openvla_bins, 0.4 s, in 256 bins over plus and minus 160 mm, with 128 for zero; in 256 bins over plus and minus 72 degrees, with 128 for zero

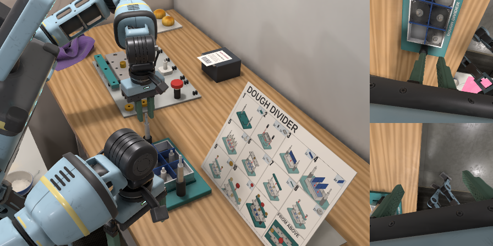R -90 218 916, 1 79 61, -65 47 -60, 110. L -112 -22 1311, 1 80 61, -88 29 -37, 22. Base. Camera 1789, -1 -79 -61

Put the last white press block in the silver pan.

128 128 128 128 128 128 255 133 91 187 128 129 128 51 128 128 128
